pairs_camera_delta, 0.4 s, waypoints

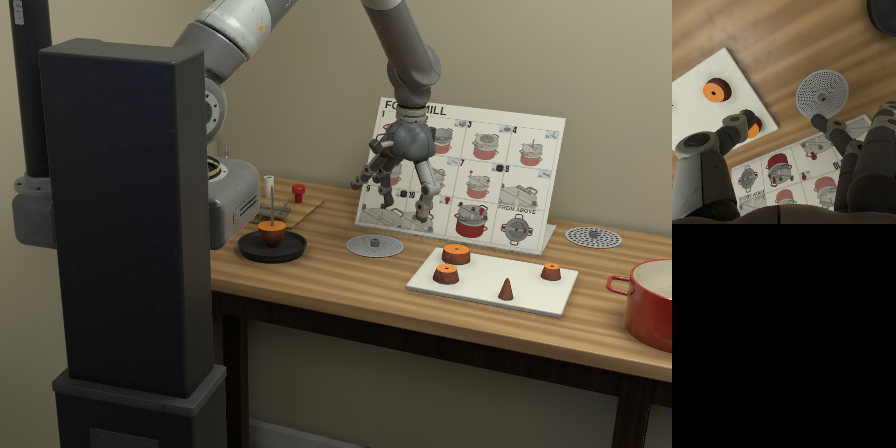R 140 -41 1933, -4 93 38, -61 -32 73, 77, tips 0 -51 176, 30 122 159, 0 49 178, -30 125 157. Base. Camera 791, 2 -93 -36

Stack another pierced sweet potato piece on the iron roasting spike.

position x=+105 y=+47 z=+3 rotation rx=+0.2 ry=-1.7 rz=-1.2 grip=+1 thumb thumb_x=+0 thumb_y=-1 thumb_z=+0 index index_x=+0 index_y=+4 index_z=-4 ring ring_x=+0 ring_y=+0 ring_z=+0
